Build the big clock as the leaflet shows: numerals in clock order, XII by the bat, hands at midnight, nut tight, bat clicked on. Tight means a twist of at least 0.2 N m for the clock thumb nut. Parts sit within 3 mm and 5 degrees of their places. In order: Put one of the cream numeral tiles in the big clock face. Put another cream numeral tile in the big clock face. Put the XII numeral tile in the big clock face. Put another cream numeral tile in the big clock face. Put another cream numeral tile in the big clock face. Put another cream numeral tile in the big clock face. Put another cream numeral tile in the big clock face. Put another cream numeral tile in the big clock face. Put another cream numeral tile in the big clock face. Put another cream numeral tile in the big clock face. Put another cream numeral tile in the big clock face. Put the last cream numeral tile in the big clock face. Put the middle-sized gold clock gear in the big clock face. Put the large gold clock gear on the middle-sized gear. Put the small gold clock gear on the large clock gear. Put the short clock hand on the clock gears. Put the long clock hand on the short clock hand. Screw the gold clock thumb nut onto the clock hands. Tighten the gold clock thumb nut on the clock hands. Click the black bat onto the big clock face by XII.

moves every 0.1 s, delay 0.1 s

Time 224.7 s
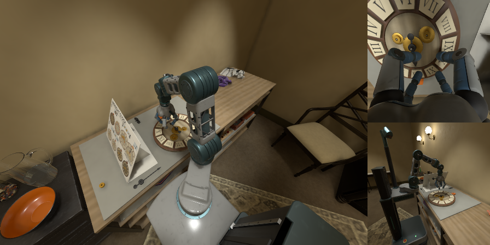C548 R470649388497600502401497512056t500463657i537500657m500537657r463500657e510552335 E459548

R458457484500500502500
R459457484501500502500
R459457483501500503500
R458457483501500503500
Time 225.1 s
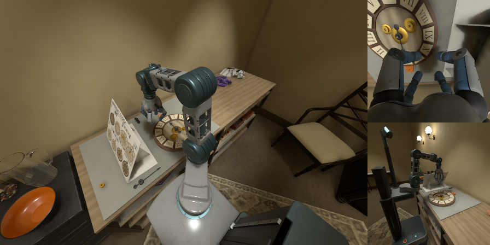C548 R455633382495600504401494512056t500463657i537500657m500537657r463500657e507551330 E459548

R459456484501500503500
R459457484501501503500
R458467484501501504500
R458483484501500503500
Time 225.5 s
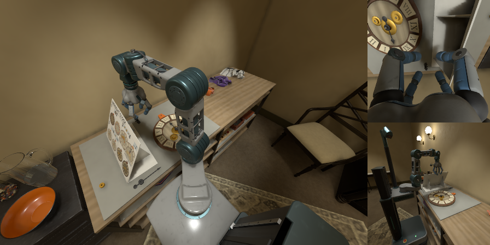C548 R435611375490599506401490513056t500463657i537500657m500537657r463500657e500550328 E459548

R464499486
R473509489500500500500
R484511494
R493507498500500500500
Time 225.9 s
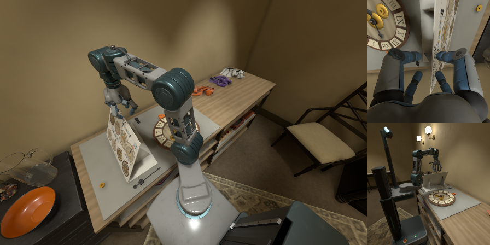C548 R421608369488599507402487513056t500463657i537500657m500537657r463500657e491551328 E459548

hold
hold
hold
hold
hold
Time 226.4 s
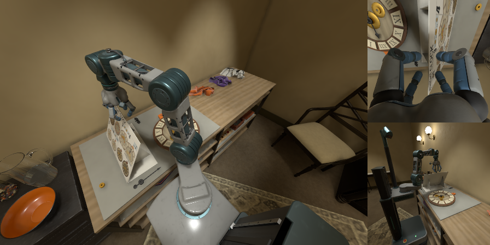C548 R419610368488599507402487513056t500463657i537500657m500537657r463500657e489551329 E459548

hold
R501502500
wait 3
R498510499t500501500i497500500m500498500r502500500
R497520498t500504499i492500498m500493498r507500498
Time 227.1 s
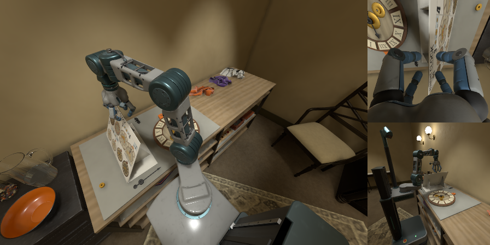C548 R419610368488599507402487513056t500463657i537500657m500537657r463500657e489551329 E459548

R496525497t500501500i498500500m500498500r501500500
R496523496t500503500i495500499m500494499r505500499
R497515497t500499501i503500501m500502501r498500501
hold
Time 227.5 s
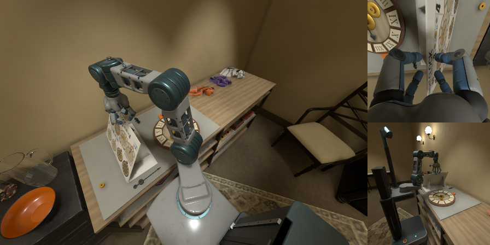C548 R418618367489599507402488513049t500465657i532500657m500533656r466500656e489551329 E459548

hold
Rt500505500i495500500m500495500r504500500
Rt500512500i488500500m500489500r511500500
Rt500512500m500489500
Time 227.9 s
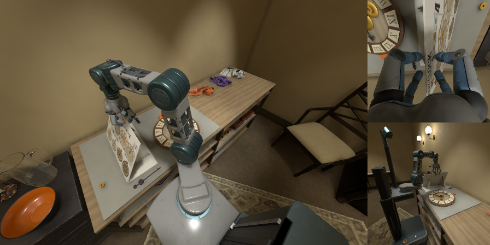C548 R417620367488599507402488513049t500466657i534500657m500534657r466500657e488552329 E459548

Rt500512500i488500500m500489500r511500500
Rt500505500i490500500m500489500r511500500
Rt500505500i495500500m500496500r504500500
Rt500504500i496500500m500495500r504500500
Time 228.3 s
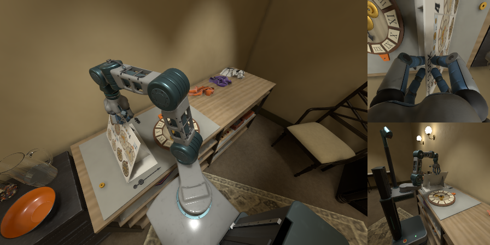C548 R417620367488599507402488513021t500480658i520500658m500520657r479500657e488552329 E459548

Rt500502499i497500498m500498499r502500499
Rt500503498i493500496m500494497r506500497
Rt500505497i488500494m500491495r510500495
Rt500505497m500491495r510500495
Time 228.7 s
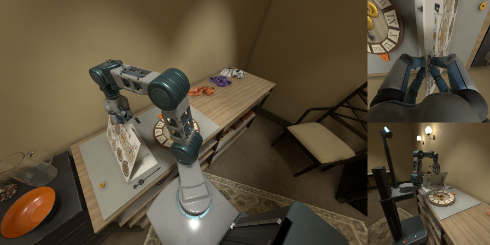C548 R417620367488599507402487513013t500484657i517500657m500516656r482500657e488551329 E459548

Ri489500495m500494497
Rm500495498r510500495
Rm500496498
R500501500
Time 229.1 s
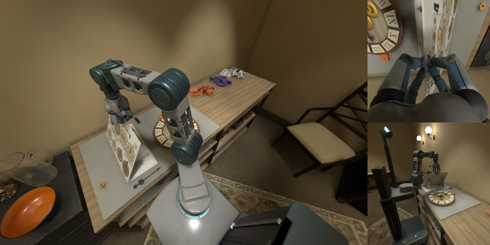C548 R417620367488599506402487513009t500485655i516500656m500512655r483500656e489552329 E459548

R497499497
R493496496
R493497500
R495499508
R497501512
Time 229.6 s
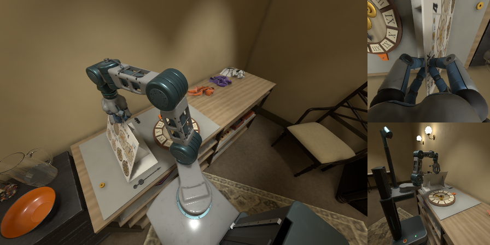C548 R415618366488599506402487513008t500485655i514500656m500512654r484500656e487552329 E459548

R496501513500500500500t500501499i496499498m499500500r505499497
R496502512t500502499i497499498r506499497
R497502512t500503499i496499498m499498500r507499497
R502504511t500505498i495499497m499496498r508499496
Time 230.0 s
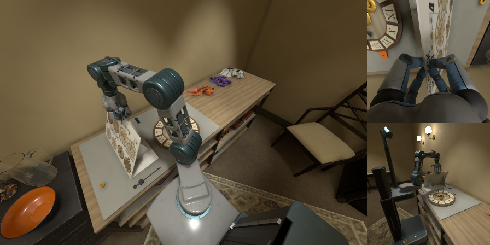C548 R414618371488599506402488513010t500484656i513500655m500513655r484500656e484553332 E459548

R507505508i495499498m499495498r509499496
R506504505i495499497r509499495
Rt500504498i496499498m499497498r507499496
R500502500t500501499i499500499m500499499r502500498
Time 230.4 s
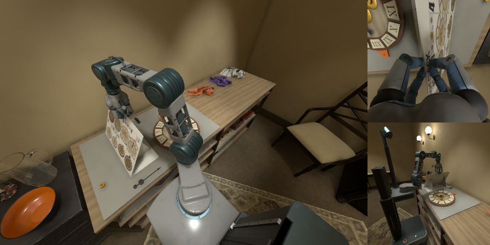C548 R415620375488599506402487513010t500484656i513500655m500513655r484500656e484553333 E459548

Rt500499500i501500500m500501500r499500500
Rt500497500i503500500m500504500r497500500
Rt500495500i505500500m500506500r495500500
Rt500488501i515500502m500515502r488500501
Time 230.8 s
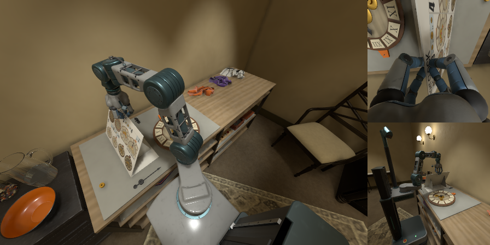C548 R415620375488599506402487513013t500482656i514500655m500514655r482500656e484553333 E459548

Rt500490501i514500502
Ri510500502m500509502r493500501
Rm500504501
Rm500502501r499500500
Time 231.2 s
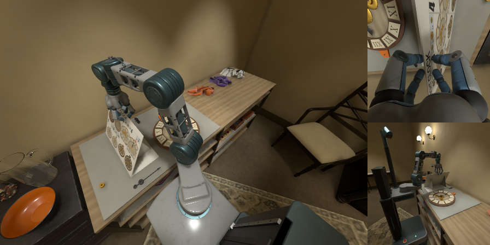C548 R415620375488599506402488513037t500471657i528500657m500527656r472500657e484553333 E459548

R501499500t500495500i506500500m500506500r494500500
R502491501m500506500
R503482503m500505500
R504478503
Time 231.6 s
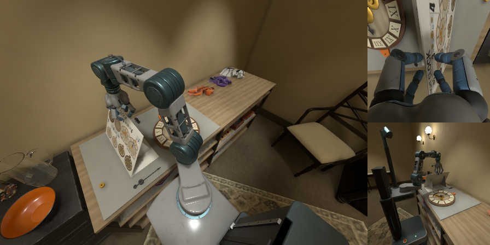C548 R416617375488599506402487513048t500467657i533500657m500533657r467500657e484553333 E459548

R505480503
R503488502
hold
R500501500
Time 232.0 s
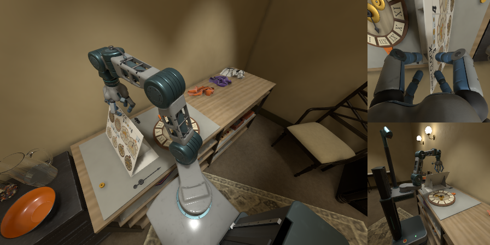C548 R417610376488599506402487513050t500466657i534500657m500535657r466500657e485553333 E459548

hold
hold
R503495492500506502500t500504500i496500500m500496500r505500500
R506490481500513504500
R511489469499520504500t500504500i496500500e524494483
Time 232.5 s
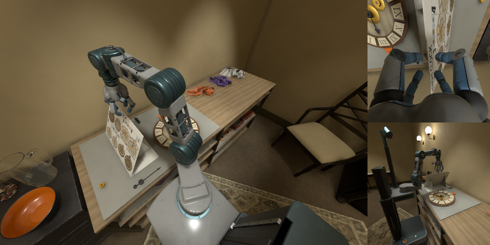C548 R417609375488599507402487516048t500467657i534500657m500534657r466500657e486552332 E459548

R513494460496526502500t500504500i496500500m500496500r505500500
R515499452494531501500t500504500i496500500m500496500
R516504446493535500500i496500500m500496500
R517509444492536499500i497500499m500497499r504500499
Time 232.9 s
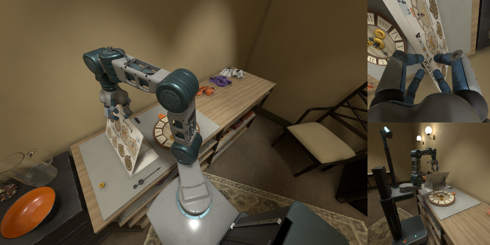C548 R422606359486599508415484550038t500472657i529500657m500529657r472500657e496550324 E459548

R518514447492536499500t500508497i487500495m500487495r514500495
R516522450493534497500t500502499i497500499m500497499r504500499
R515530451494531496500t500506497i490500496m500490496r509500496
R513536455495529495500t500496502i506500503m500505503r493500503
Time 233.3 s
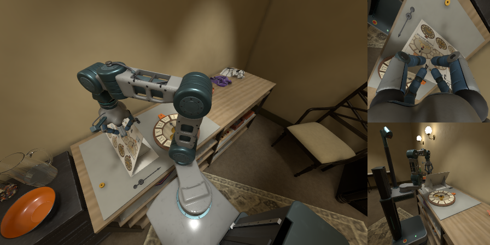C548 R429611337490599505451491587024t500478655i520500654m500521654r481500655e506550319 E459548

R513540459496527496500
R512543461496525497500
R510546462497524497500
R509548463497522498500
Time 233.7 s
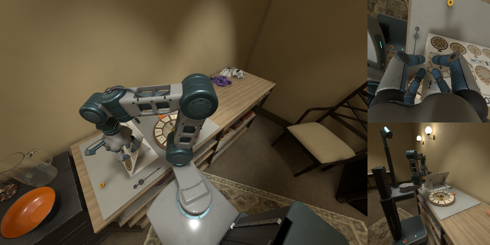C548 R435627320497600503489497599031t500475657i525500657m500524657r476500657e508551320 E459548

R508549466498519499500e485497504
R508553474498514499500m500501500e478495503
R507556484498509499500e472495498
R504554493498505500500e471499494
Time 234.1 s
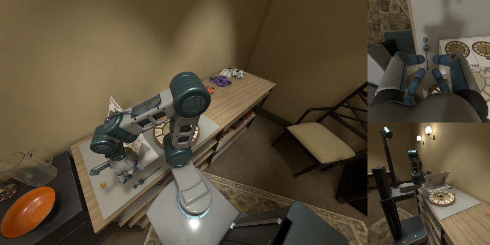C548 R438647306500600502516499599032t500474657i526500657m500525657r475500658e500550321 E459548

R501547499499503501500e473502493
R500537502499502501500e478504495
R499527502e485505497
R500515501e494503499
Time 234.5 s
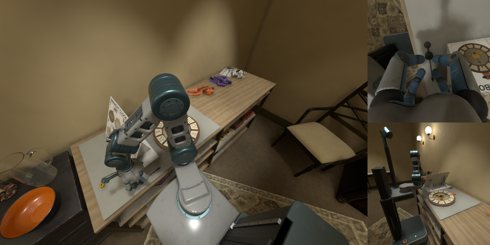C548 R439666305500600501522499597033t500474657i526500657m500526657r475500658e488551318 E459548

Re502501501
hold
hold
R500515500
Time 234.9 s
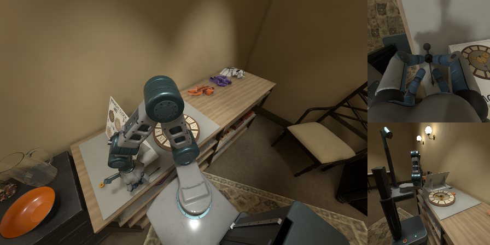C548 R439669305500600500522500597033t500474657i526500657m500526657r475500658e485551317 E459548

R500529500
R499529500500499500500
R500519500t500504500i495500500m500495500r505500500
R501509500
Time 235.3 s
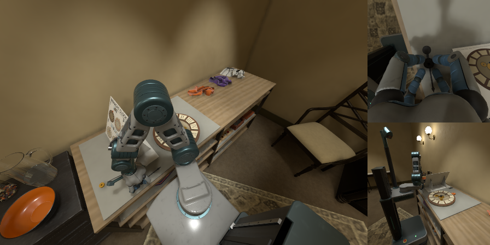C548 R439678305500600500522500598033t500474657i526500657m500526657r475500658e478553315 E459548

R501505500500500500500t500505500r505500500
Rt500505500i494500500m500495500r506500500
R500506500t500499500i493500499m500499500
Rt500499500
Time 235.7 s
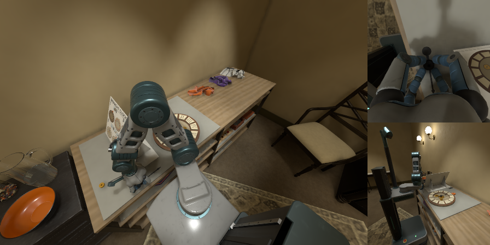C548 R439679305500600500522500598026t500478658i525500658m500523658r476500658e476554315 E459548

Rt500504498i493500497m500494497r506500497
Rt500508497i489500495m500490496r511500495
Rt500510496i485500493m500486494r515500493
Ri489500495m500486494
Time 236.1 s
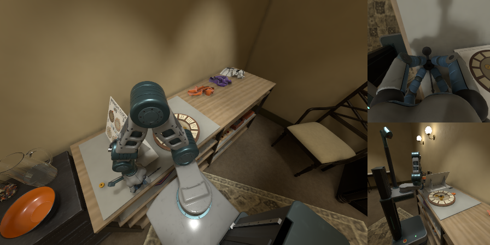C548 R439679305500600500522500598023t500479657i521500657m500521657r478500658e476554315 E459548

Rm500487494
R499505500
R499504500
R499503500
R499502500
R499496500
R500488501
R504477501500499500500
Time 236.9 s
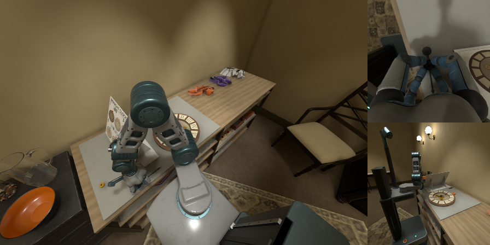C548 R439678305500600500522500598023t500480657i521500657m500521657r479500657e477554315 E459548

R508467502500498500500e545495510
R511456504500497500500
R515448507500497500500t500509496i491500496m499486494r512500495
R513444507500496500500
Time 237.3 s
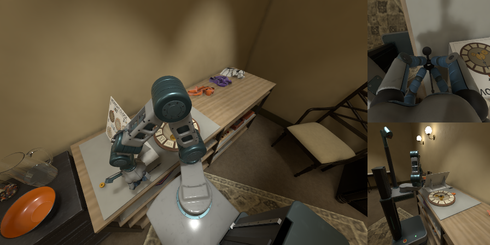C548 R441668306500600500520500598023t500480657i521500657m500521657r479500657e493551319 E459548

R513442508500495499500
R517440510500494499500
R521443512500493499500
R529454519500489499500
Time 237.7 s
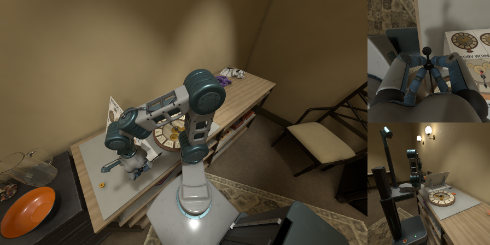C548 R447643309499600500513500599023t500480657i521500657m500521657r479500658e514550324 E459548

R539468527500485499500
R546491535501481499500
R549512539501479499500i491501496m499486494r511501495
R546523541501478498500i491501497m499486494r511501495
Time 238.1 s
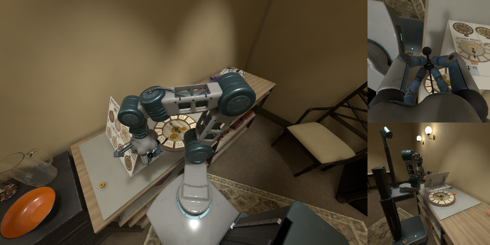C548 R463626319499600500492500600023t500480657i521500657m500521657r479500658e536553323 E459548

R542524542500477499500i491501497m499486494r511501495e524501468
R537524543500477499500i491501496m499486493r511501495e510493470
R533524544501477499500i491501496m498486493r511501495e497489478
R527524546501477499500i491501496m498486493r511501495
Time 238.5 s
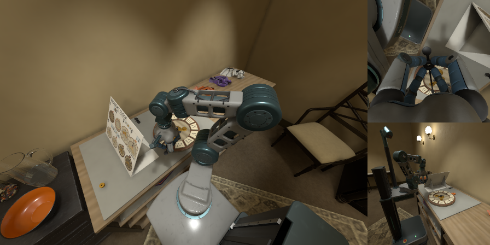C548 R481635336500600499461501592023t500480657i521500658m500521658r479500658e546554311 E459548

R522524547501477500500i492501496m498486493r511501495
R516524548501477500500i492501496m498486493r511501495
R512524548502477500500i492501496m498486493r511501495
R506525549502478500500i492501496m498486493r511501495
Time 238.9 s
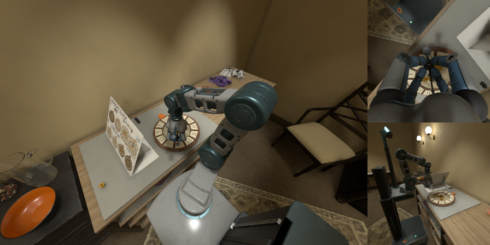C548 R491644355500600498433501574022t500480657i521500657m500521657r479500658e538550310 E459548

R502524550502478500500t500510496i492501497m498486493r511501495
R497524550501477500500i492501497m498486493r511501495
R492524550501477500500i492501497m498486493r511501495
R488522546502480500500i492501497m498486493r511501495
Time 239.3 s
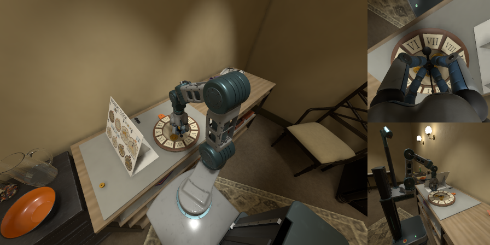C548 R492654375500600499413501549022t500480657i521500657m500521657r479500658e526551326 E459548

R486519540502483500500i492501497m498486493r511501495
R487517529501487500500i492501497m498486493r511501495
R489517520501492500500i492501497m498485493r511501495
R493511510501496500500i492501497m498485493r511501495e495507508
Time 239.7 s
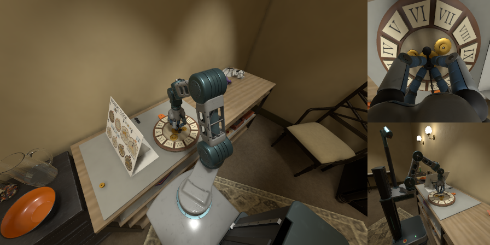C548 R488661391500600499403501526022t500480657i521500658m500521657r479500658e517556341 E459548

R497505504i492501497m498485493r511501495
Ri492501497m498485493r511501495
R499501500i492501497m498485493r511501495
Rt500507497i489500495m500488495r512500495
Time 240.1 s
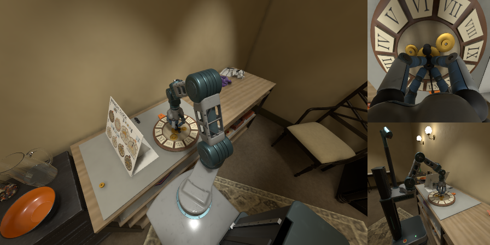C548 R486664394500600500403500522019t500481657i520500657m500519657r480500657e515558344 E459548

Rt500502500i493500496
Rt500493503i504500502m500509504r494500503
Rt500496502i500500501m500504502r498500501
Rt500495503i505500503m500507504r495500503
